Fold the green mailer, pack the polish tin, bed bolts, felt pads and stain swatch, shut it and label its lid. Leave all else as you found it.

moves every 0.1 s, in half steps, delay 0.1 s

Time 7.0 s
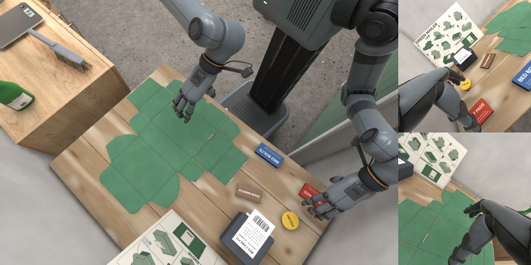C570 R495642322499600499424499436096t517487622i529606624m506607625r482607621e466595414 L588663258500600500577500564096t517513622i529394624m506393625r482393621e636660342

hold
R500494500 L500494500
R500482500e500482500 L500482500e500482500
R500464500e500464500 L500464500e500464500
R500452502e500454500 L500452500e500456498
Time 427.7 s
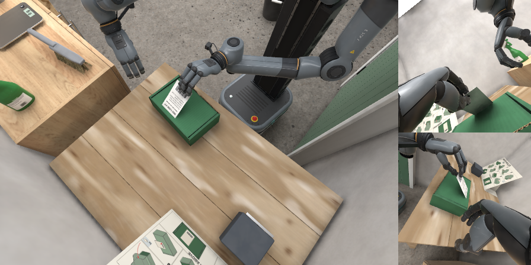C570 R437654371496599510545511411044t516517623i526577625m506577624r485577621e487615448 L483653346439558445543582539000t517460623i524447624m506446624r487449620e611645362

L511524510
L509526509
L509526507
L507522505
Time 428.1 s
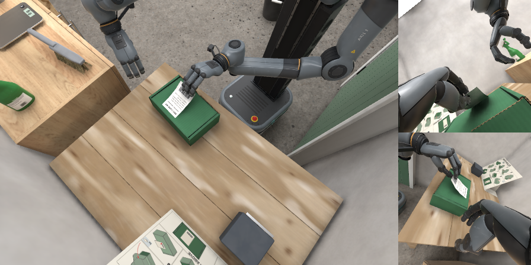C570 R437654371496599510545511411044t516517623i526577625m506577624r485577621e487615448 L485657348439558445543582539000t517460623i524447624m506446624r487449620e612645362

L506520503
L502512502
hold
hold
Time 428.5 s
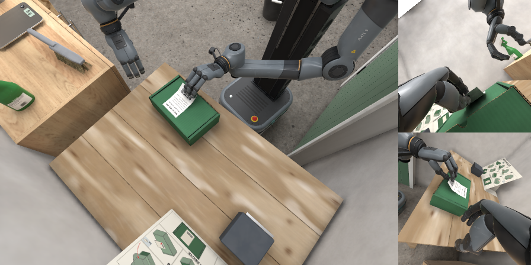C570 R437654371496599510545511411044t516517623i526577625m506577624r485577621e487615448 L486662349439558445543582539000t517460623i524447624m506446624r487449620e612645363

R526500473502514500500t500502500i500498500m500499500r500498500 L500500500
R554502445504528501500t500507500i499493500m500493500r501493500
R568502433506534501500t500512500i499488500m500488500r501488500 L502500500
R566502433506534503500t500511500i499488500m500488500r501488500 Lt500494498m500503499
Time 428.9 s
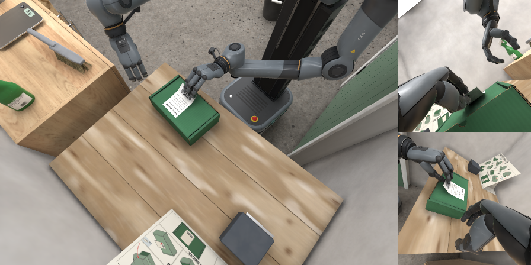C570 R443654365497599511535512407040t516518623i526575625m506575624r485575621e490617447 L486662349439558445543582539000t517460623i524447624m506446624r487449620e612645363

R564502434506534503500t500510500i499489500m500489500r501490500
R564504436504534501500t500503500i500495500m500495500
R562506436504534501500t500502500i500496500m500496500
R561510438502536500500t500501500i500499500m500499500
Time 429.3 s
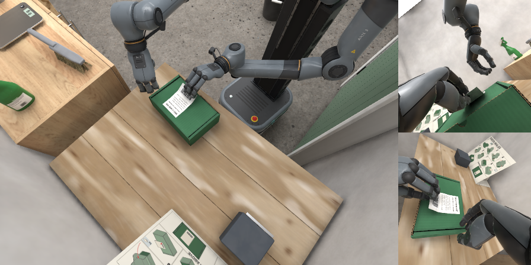C570 R457655351499599516510516402015t516530624i525562625m506562625r486562621e496622442 L486662349439558445543582539000t517460623i524447624m506446624r487449620e612645363

R559514440500538500500t501504499i500496499m500499500
R556520445500536500500t500502500i500499500e522504477
R538528461500524500500t500503499i500498499m500499499e508500487
R519532482500512502500t501507498i500496499m500497499e500500498
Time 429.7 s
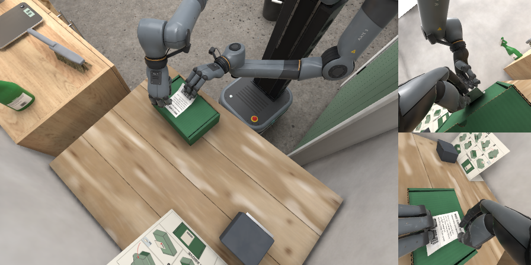C570 R470658338504598517483517403010t517533623i525559624m506560624r486561621e502624435 L486662349439558445543582539000t517460623i524447624m506446624r487449620e612645363

R507524495500504500500t501500500i500501500m500499500e497502504
Rt500503499i500499500m500499500
Rt500506499i500497499m500499500
Rt499498501i500502500m500501500
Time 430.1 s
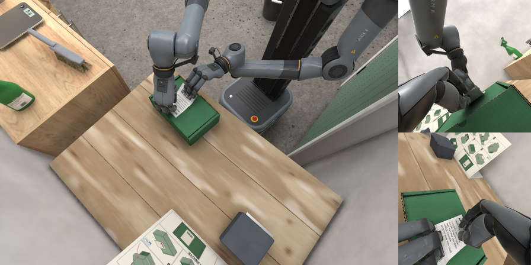C570 R472662336504598517478518404006t518535622i524558624m506559624r486561621e502624435 L486662349440558445543582539000t517460623i524447624m506446624r487449620e612645363

Ri500503501
R500504500m500502501
R500508500
R502510500
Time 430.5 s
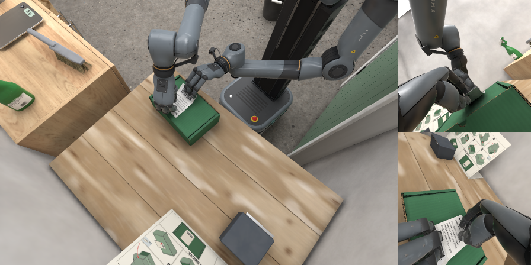C570 R472663336504598517478517404009t517534623i525560625m506560624r486561621e502624435 L486662349439558445543582539000t517460623i524447624m506446624r487449620e612645363

R502512500
R500512500
R500500500
hold
